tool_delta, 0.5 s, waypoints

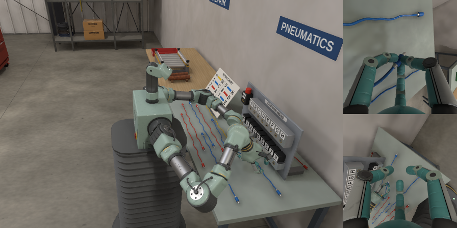R 425 781 861, 60 79 13, -77 61 -16, 31, tips 0 -24 147, 20 12 146, -20 12 146. L 481 1009 1169, 32 80 -51, 42 -61 -67, 9, tips 0 10 142, 13 -5 144, -13 -5 144. Base. Camera 1112, 2 52 85, 100 -4 0

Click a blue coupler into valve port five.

R500500500500500500501t500500500i500500500m500500500 L533460443508544438491t500498499i484502492m515502492 B500500500
